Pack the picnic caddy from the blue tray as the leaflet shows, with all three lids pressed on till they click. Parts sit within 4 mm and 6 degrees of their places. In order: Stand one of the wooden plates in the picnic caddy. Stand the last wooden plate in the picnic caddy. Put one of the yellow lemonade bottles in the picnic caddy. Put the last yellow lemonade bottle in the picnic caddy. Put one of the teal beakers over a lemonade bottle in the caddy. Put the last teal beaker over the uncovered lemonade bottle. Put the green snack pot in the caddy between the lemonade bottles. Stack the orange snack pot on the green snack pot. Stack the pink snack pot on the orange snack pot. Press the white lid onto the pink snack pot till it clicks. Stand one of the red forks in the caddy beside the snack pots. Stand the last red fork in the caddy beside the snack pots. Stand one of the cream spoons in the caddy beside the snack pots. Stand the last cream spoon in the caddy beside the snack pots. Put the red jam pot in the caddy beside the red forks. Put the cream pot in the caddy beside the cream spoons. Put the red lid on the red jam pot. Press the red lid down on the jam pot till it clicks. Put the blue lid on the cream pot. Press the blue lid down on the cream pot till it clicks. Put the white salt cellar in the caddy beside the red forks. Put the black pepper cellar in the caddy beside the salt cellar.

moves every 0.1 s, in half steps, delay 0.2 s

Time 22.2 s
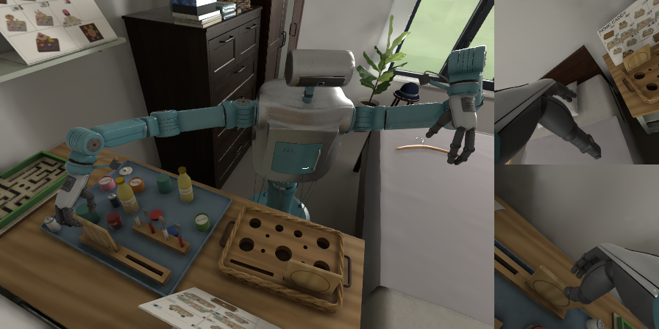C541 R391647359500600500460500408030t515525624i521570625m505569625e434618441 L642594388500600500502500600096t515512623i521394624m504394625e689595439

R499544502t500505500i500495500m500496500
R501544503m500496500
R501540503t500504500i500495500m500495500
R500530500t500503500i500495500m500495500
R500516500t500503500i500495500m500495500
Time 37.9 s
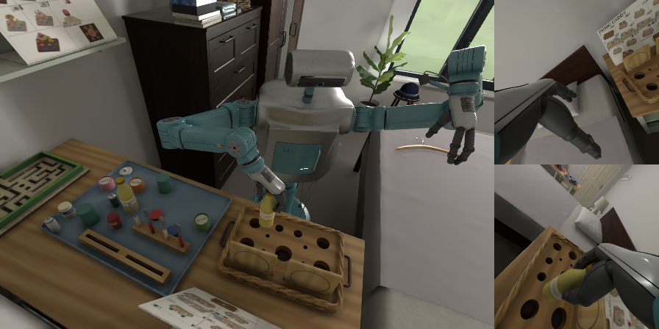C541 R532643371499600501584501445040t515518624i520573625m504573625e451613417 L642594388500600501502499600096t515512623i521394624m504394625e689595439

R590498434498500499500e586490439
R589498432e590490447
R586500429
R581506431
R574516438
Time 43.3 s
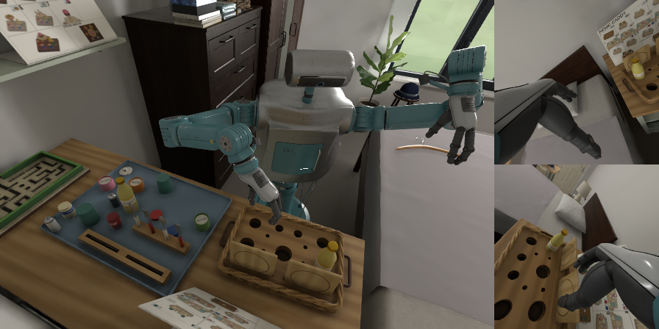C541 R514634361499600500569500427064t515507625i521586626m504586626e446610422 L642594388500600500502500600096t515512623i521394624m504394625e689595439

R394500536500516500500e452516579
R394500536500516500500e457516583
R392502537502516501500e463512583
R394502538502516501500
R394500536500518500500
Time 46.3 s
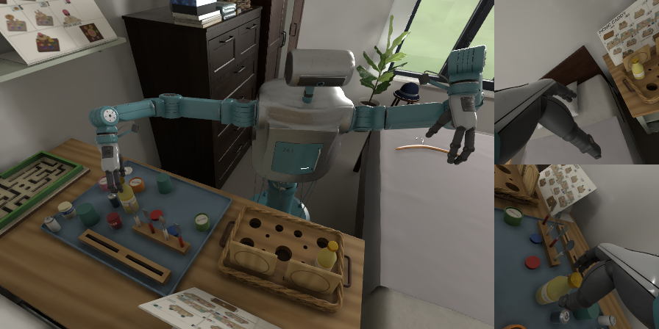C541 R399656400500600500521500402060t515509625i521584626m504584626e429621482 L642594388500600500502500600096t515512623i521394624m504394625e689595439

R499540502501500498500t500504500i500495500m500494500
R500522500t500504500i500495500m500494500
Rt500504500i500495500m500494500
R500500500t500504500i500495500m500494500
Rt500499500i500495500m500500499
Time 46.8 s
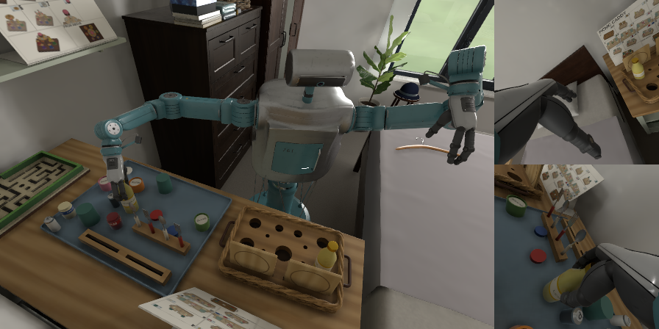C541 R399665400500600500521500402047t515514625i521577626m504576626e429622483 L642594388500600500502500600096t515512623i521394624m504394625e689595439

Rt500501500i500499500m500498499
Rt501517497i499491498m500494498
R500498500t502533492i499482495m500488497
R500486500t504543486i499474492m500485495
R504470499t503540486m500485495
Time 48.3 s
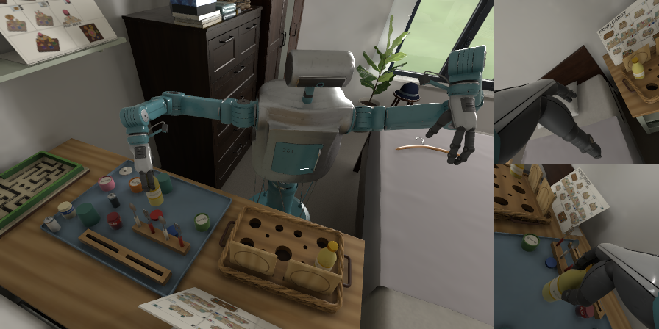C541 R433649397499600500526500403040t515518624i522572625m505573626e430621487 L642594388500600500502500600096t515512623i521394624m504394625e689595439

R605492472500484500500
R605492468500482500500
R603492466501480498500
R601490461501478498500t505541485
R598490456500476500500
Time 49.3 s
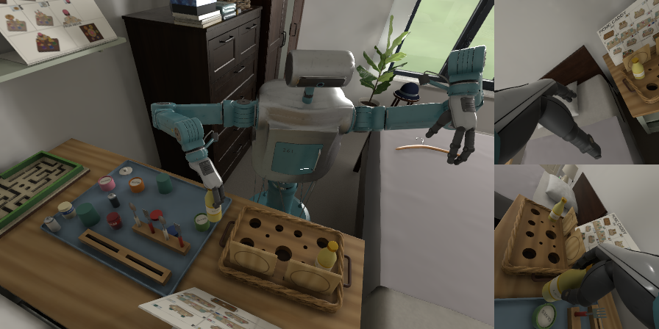C541 R487645377499600500560500420040t516518624i522572625m505573626e431616450 L642594388500600500502500600096t515512623i521394624m504394625e689595439

R583502442500476500500
R575512448498480499500
R558526462498486499500e531502447
R537536476500490500500e520504469
R518536489
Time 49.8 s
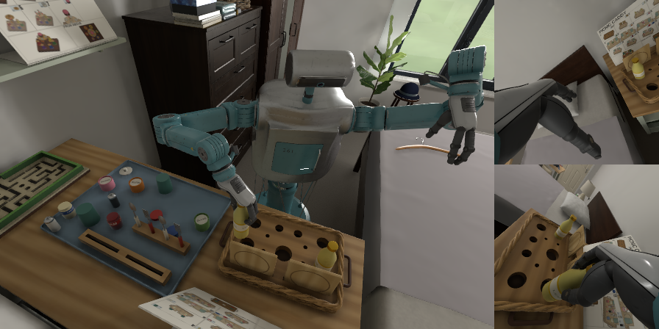C541 R509647363500600500575500434040t516518624i522572625m505573626e441616428 L642594388500600500502500600096t515512623i521394624m504394625e689595439

R506532495
R500518500498500499500
hold
hold
R500498500
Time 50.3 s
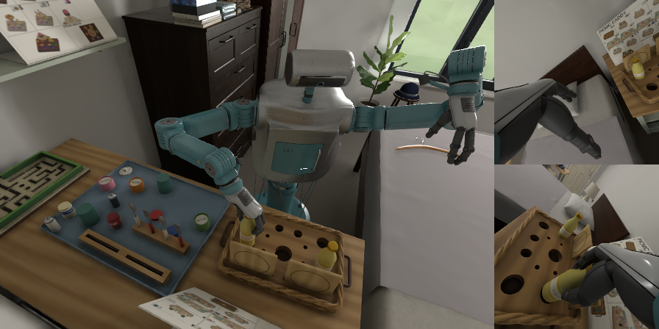C541 R511654361500600500576500435040t516518624i522572625m505573626e442618426 L642594388500600500502500600096t515512623i521394624m504394625e689595439

R500500500
R500508500499500502500
R502514501499500504500
R502518501
R500518500
R498522499
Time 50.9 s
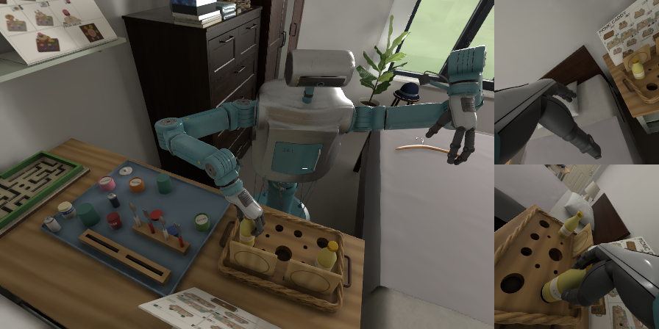C541 R511656361498600499576501435040t516518624i522572625m505573626e442619426 L642594388500600500502500600096t515512623i521394624m504394625e689595439

R500524500
R502524501
R500522500
hold
R500502500
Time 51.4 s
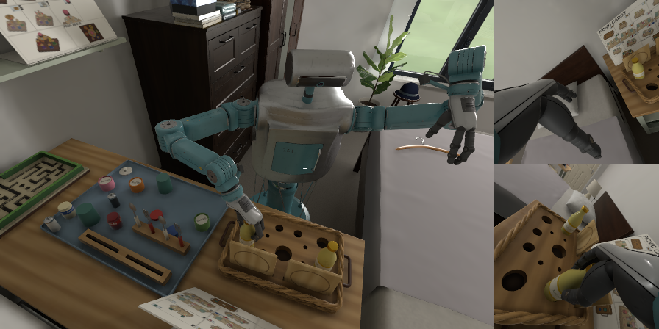C541 R511663361498600499576501435040t516518624i522572625m505573626e442621426 L642594388500600500502500600096t515512623i521394624m504394625e689595439

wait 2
R500500500t502522495i499486497m500491498
Rt501500500i500499500m500499500
R500498500t500499500i500501500m500501500
Rt499500500i500502500m500502500
Rt499500500i500502500m500502500
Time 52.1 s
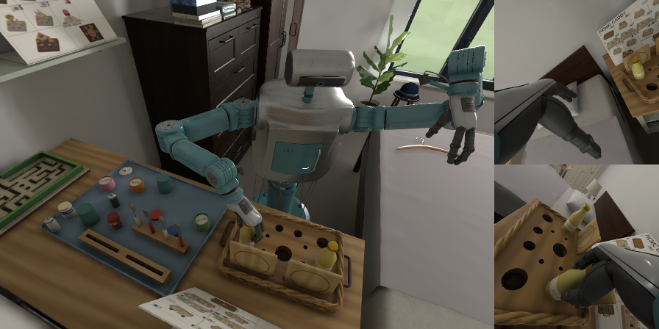C541 R511664361498600499576501435044t516515625i522573625m505574626e442621426 L642594388500600500502500600096t515512623i521394624m504394625e689595439

R500500500t500499500i500502500m500503500
Rt500494500i500508500m500508500
Rt500492499i499511500m500509499
Ri499507500
Rt500499500
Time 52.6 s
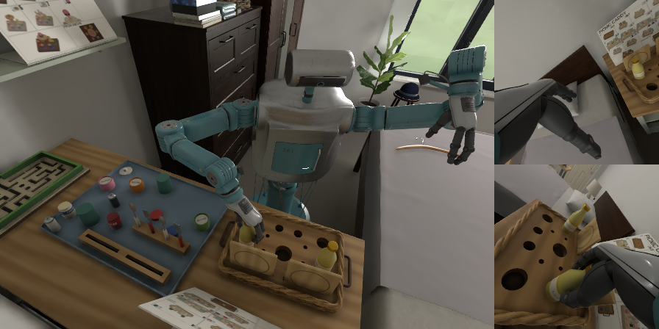C541 R511663361498600499576501435055t515510625i522580626m504581626e442621426 L642594388500600500502500600096t515512623i521394624m504394625e689595439

R500496500
R500474500
R500448500t500501500
R500422500t500501500
R497408501t500498500i500503500m500503500e506458495
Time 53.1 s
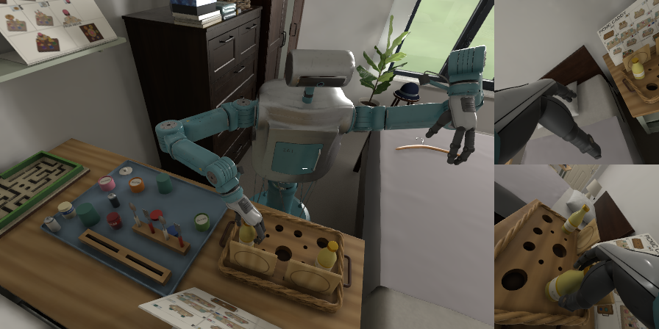C541 R511660361498600499576501435062t515508624i521585625m504585625e442619426 L642594388500600500502500600096t515512623i521394624m504394625e689595439

R486412510t500497500i500504500m500504500
R471430524
R447460542
R427488557t500499500
R419510564
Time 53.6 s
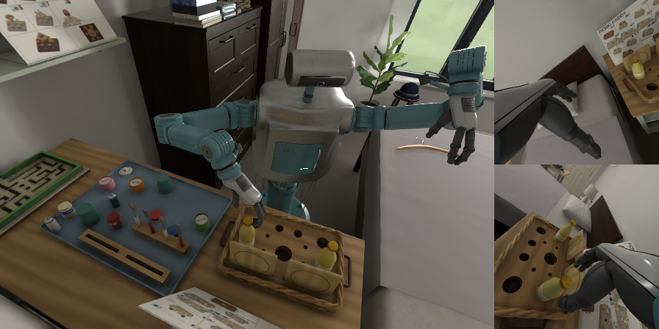C541 R507639365498600499576501435068t515506624i521588626m504589625e440612430 L642594388500600500502500600096t515512623i521394624m504394625e689595439

R419522564
R419528563
R419530563
R419530564503500499500
R419530564
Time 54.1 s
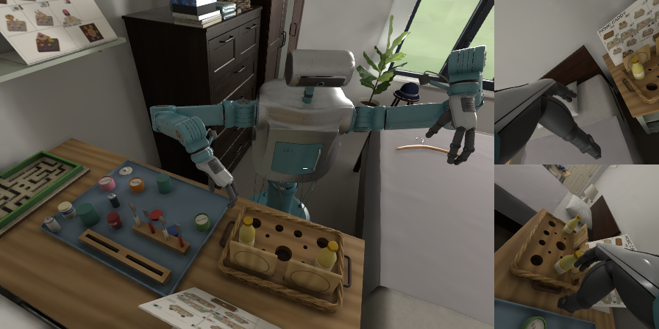C541 R485643381498600499576500435069t515505624i521589626m504589625e429617456 L642594388500600500502500600096t515512623i521394624m504394625e689595439

R419528563
R419528563e502512587
R419530563
R419530563
R419530564
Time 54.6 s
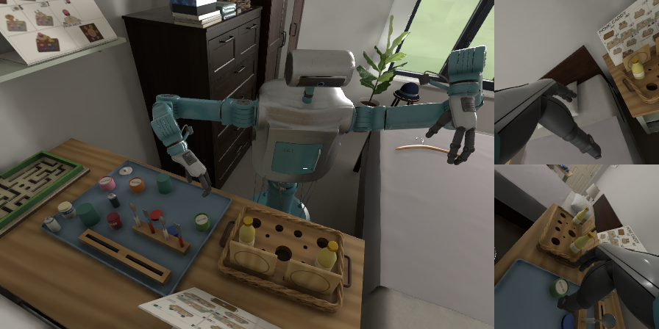C541 R463651398499600499576500435069t515505624i521589626m504589625e429620481 L642594388500600500502500600096t515512623i521394624m504394625e689595439

R419528564
R419528563
R420528561
R422528559503500499500e513510531
R427526557
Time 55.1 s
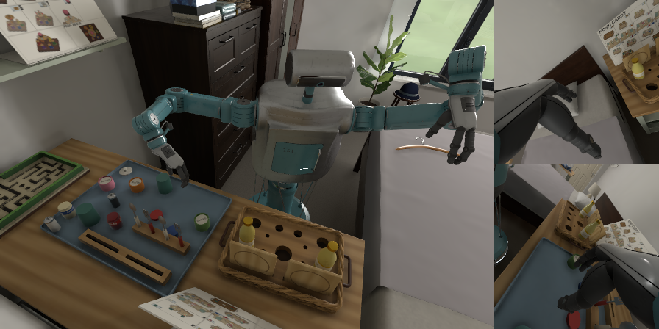C541 R441659415500600499576500435069t515505624i521589626m504589625e433622498 L642594388500600500502500600096t515512623i521394624m504394625e689595439

R439522546
R456516534
R477508518
hold
hold
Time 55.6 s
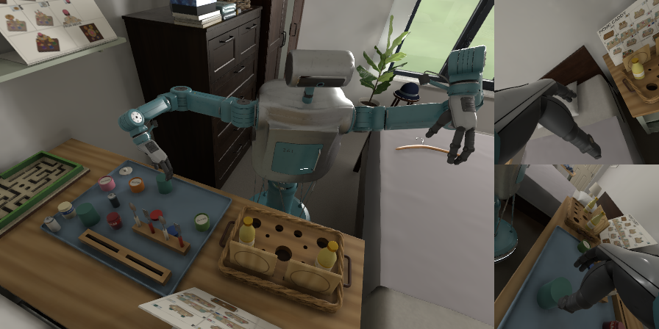C541 R425664427501600500576499435069t515505624i521589626m504589625e435623503 L642594388500600500502500600096t515512623i521394624m504394625e689595439

R500500500
R500502500
R499514502
R499528502t500503500i500498500m500497500
R499536502t500509500i500492500m500492500
R500538500t500502500i500498500m500496500
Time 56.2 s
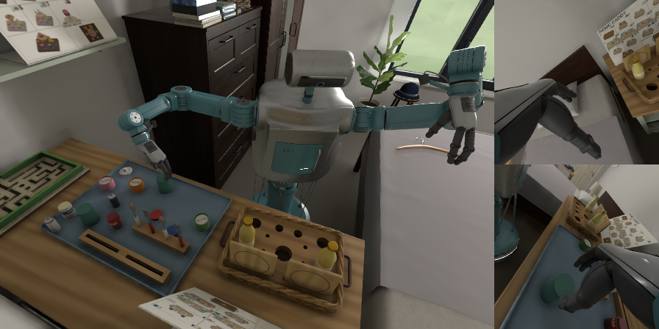C541 R425667428500600500576500435069t515505624i521589626m504589625e436623503 L642594388500600500502500600096t515512623i521394624m504394625e689595439

R500534500t500509500i500495500m500497500
R500526500t500501500i500498500m500498500
R500514500t500504500i500496500m500495500
Rt500504500i500495500
Rm500495500
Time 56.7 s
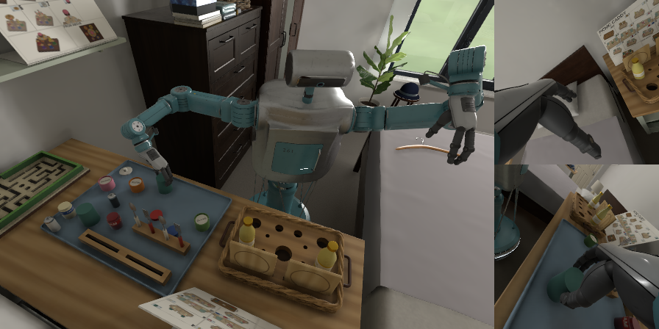C541 R425675428500600500576500435054t515513624i521582626m504582625e436624503 L642594388500600500502500600096t515512623i521394624m504394625e689595439

Rt500512499i500492499
Rt501524495i499485497m500493498
Rt502531492i499481496m500491498
R500496500t502524494i499485497m500493498
R502482501t502522495m500491498
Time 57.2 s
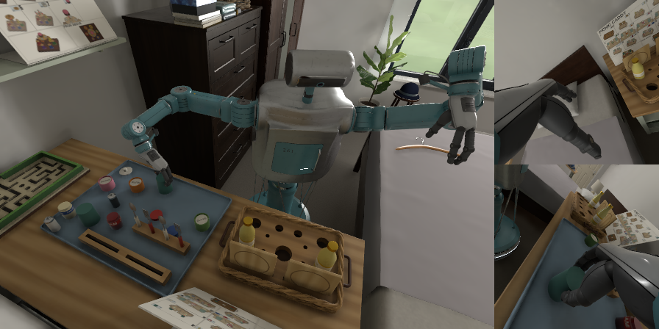C541 R425675428500600500576500435046t515517624i521578625m504578625e436624503 L642594388500600500502500600096t515512623i521394624m504394625e689595439

R507464498t502517497i500488498m500493499
R524446491t501513498i500490499m500494499e501500503
R543436482t501510499i500493500m500496500
R567438473t501508499i500495499
R588448467t501506499i500496499m500497499
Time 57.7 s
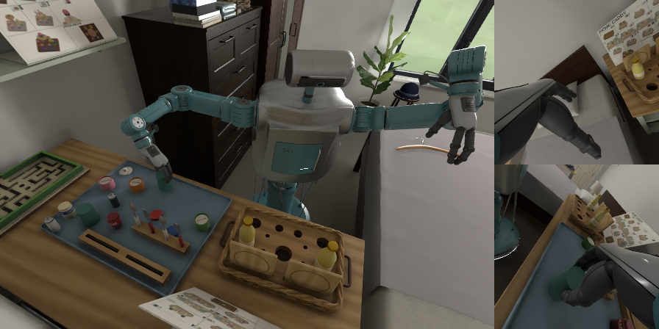C541 R428666427500600500576500435047t515516624i521578625m504578625e436623504 L642594388500600500502500600096t515512623i521394624m504394625e689595439

R598460462t501506499m500498499
R601468461t500507500
R601472459t500511499i499493500m500496500e485498468
R599474458t501517498i499490499m500494499e482498452
R598474456t501517497e479494441
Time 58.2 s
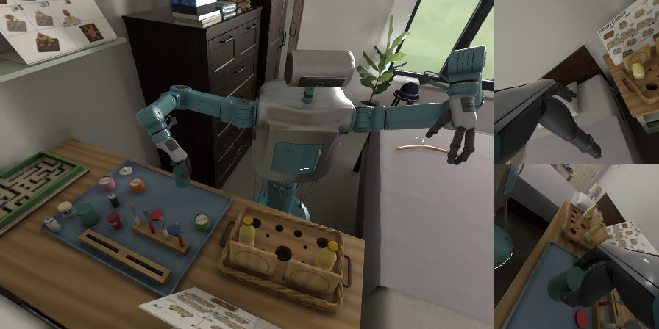C541 R452654418499600501576501435048t515515624i521578625m504578625e433621498 L642594388500600500502500600096t515512623i521394624m504394625e689595439

R598474456t501515498e479494428
R599472454t500513498i500492499m501495499
R597472451t500511499i500493499m501496499
R596472449t500509499i500494499
R596472449t500508499i500495499
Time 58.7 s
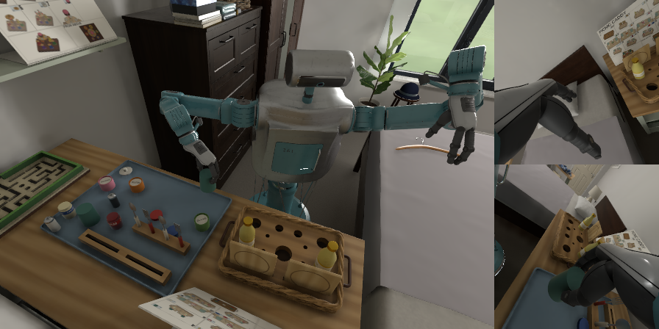C541 R479647406499600501576501435047t515516624i521578625m504578625e428619477 L642594388500600500502500600096t515512623i521394624m504394625e689595439

R595474446m500497499
R593474445
R593472445t501510499e534480381
R593472444498500499500t501512498i499493499m500496499e544476386
R590472440t501513498m500495499e555474392
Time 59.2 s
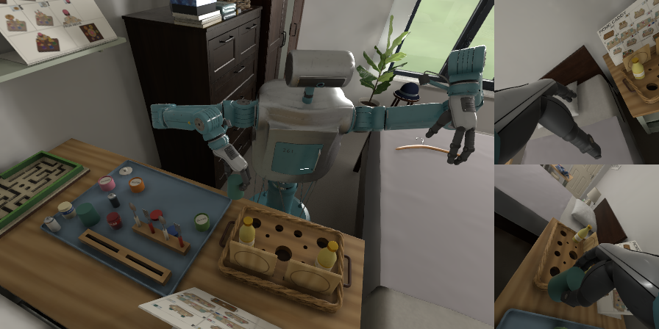C541 R505640392500600501576501435048t515515625i521578625m504578625e433615443 L642594388500600500502500600096t515512623i521394624m504394625e689595439

R589474438e563474400
R589474438
R589472438
R588472435
R584472432
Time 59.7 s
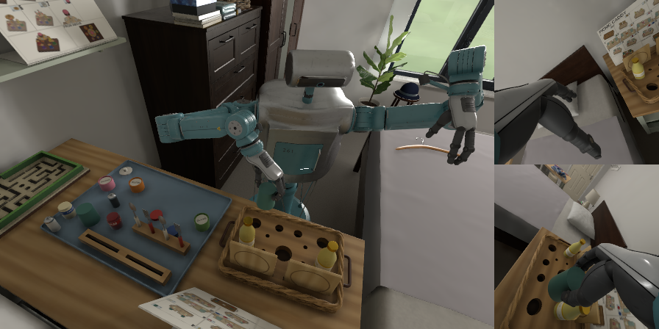C541 R529633376499600501576501435047t515516624i521578625m504578625e452608417 L642594388500600500502500600096t515512623i521394624m504394625e689595439

R582472432
R583474430e590474453
R584476428
R581482429
R576498432
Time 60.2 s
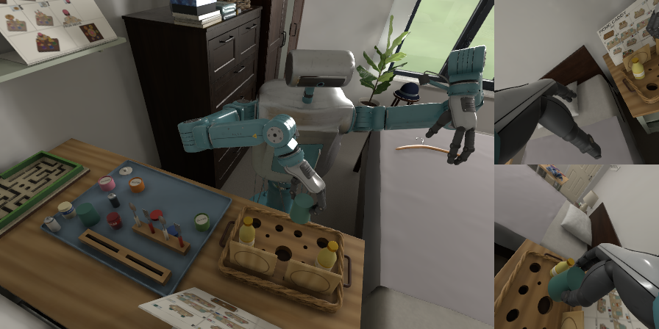C541 R553625358499600501576501435047t515516624i521578625m504578625e477602402 L642594388500600500502500600096t515512623i521394624m504394625e689595439

R568516438
R546532456
R522540476
R506526489
R501510496
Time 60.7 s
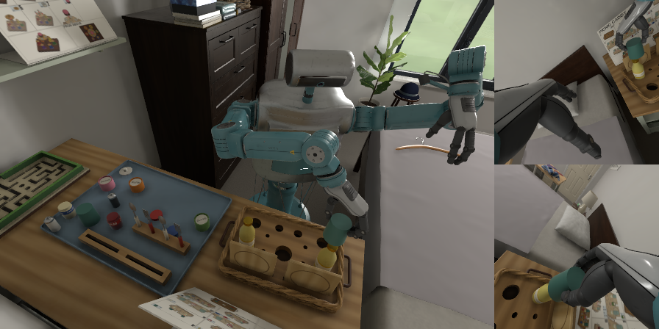C541 R570628343499600501576501435047t515516624i521578625m504578625e496603397 L643594388500600500502500600096t515512623i521394624m504394625e689595439

hold
hold
hold
hold
R497508501
R497518501
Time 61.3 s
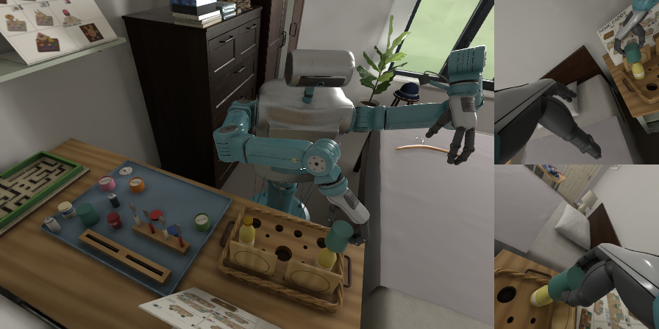C541 R571631342500600500576500435047t515516624i521578625m504578625e496604397 L642594388500600500502500600096t515512623i521394624m504394625e689595439

R497522501
R500520500
R500526500e492506499
R500532500
R498536499
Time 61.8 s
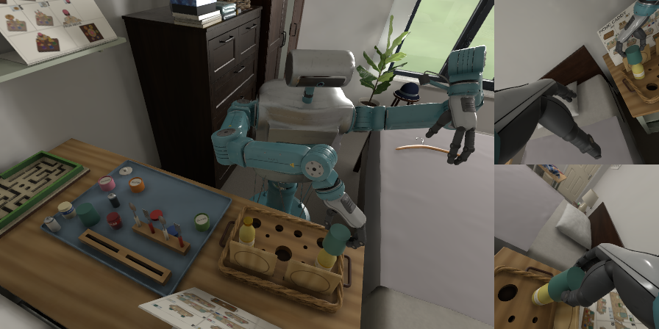C541 R570636342500600500576500435047t515516624i521578625m504578625e494607396 L642594388500600500502500600096t515512623i521394624m504394625e689595439

R500540500
R499542502
R500542500
R500536500
R500526500
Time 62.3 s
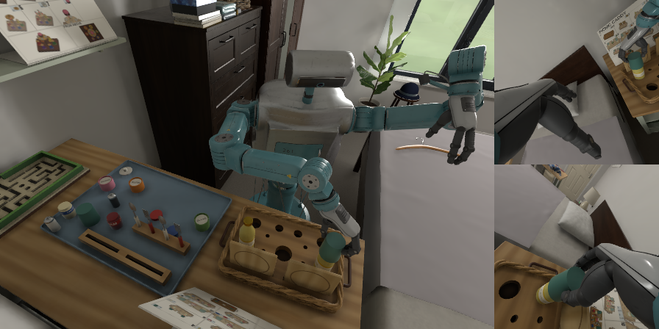C541 R570647343500600500576500435047t515516624i521578625m504578625e492612396 L642594388500600500502500600096t515512623i521394624m504394625e689595439

R500514500
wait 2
R500500500t500509499i500495500m500496500
R500498500t500503500i500498500m500499500
Rt500499500i500501500m500501500
Rt500499500i500501500m500501500
Rt500498500i500502500m500502500
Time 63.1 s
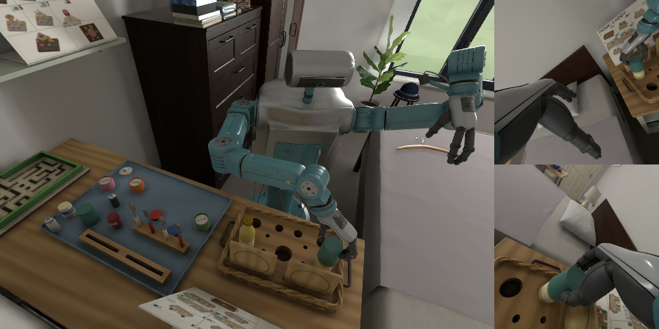C541 R570650342500600500576500435049t515515625i521579625m504579625e491614396 L642594388500600500502500600096t515512623i521394624m504394625e689595439

Rt500498500i500502500m500502500
Rt500494500i500505500m500506500
Rt500493500i500506500m500506500
Rt500495500i500505500
hold
R500496500
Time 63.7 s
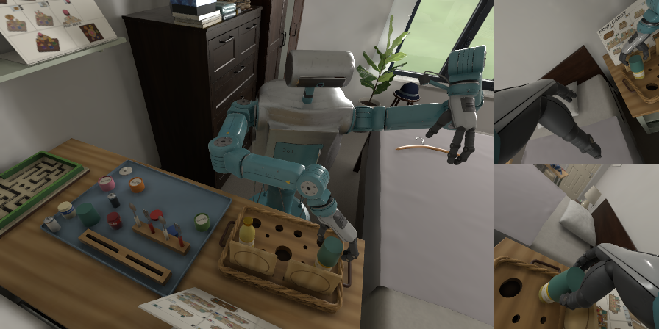C541 R570650342500600500576500435062t515508625i521585625m504585625e491614396 L642594388500600500502500600096t515512623i521394624m504394625e689595439

R498472499
R494446500t500498500i500502500m500503500
R474432502500504500500
R446434504500510500500i500502500m500502500e462462515
R416454507500516500500e435472521
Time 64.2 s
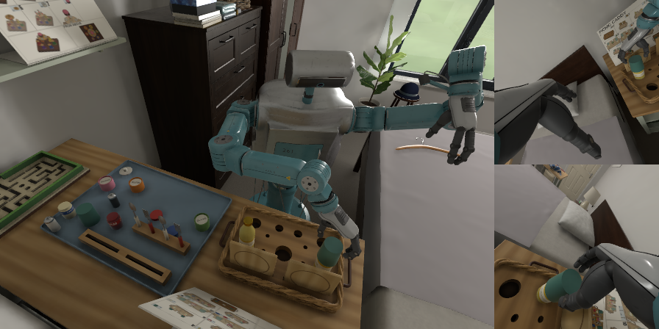C541 R569643343500600500576500435067t515506625i521587625m504588625e491610396 L642594388500600500502500600096t515512623i521394624m504394625e689595439

R397476507500518500500e415490530
R390496509500522500500e412502533
R388504509500524500500e415506538
R388508511502524501500e420508542
R389508511502526501500e425508545
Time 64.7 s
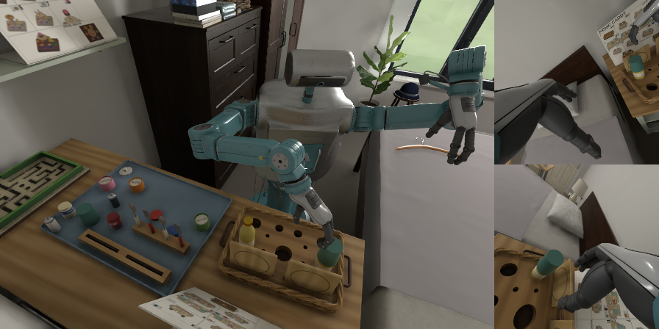C541 R544634344500600499564499423069t515505625i521589625m504589625e470607404 L642594388500600500502500600096t515512623i521394624m504394625e689595439

R389508511502528501500e430508549
R389508511500530500500
R389506513500530500500
R390508516502530501500
R390508516502532501500
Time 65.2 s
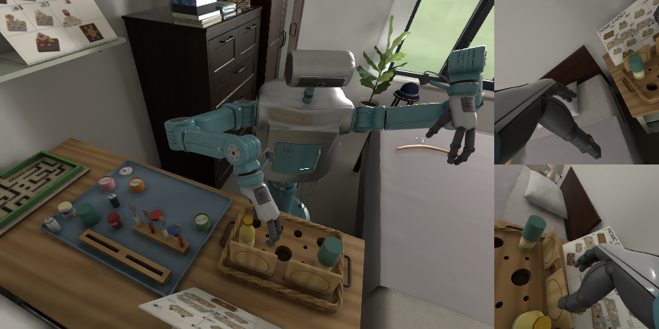C541 R514637347500600499542499409069t515505625i521589625m504589625e451610417 L642594388500600500502500600096t515512623i521394624m504394625e689595439

R390508517500532500500
R389508519499532502500e458506560
R389508519499534502500e465502556
R391506520500534500500e470504554
R390508522502534501500
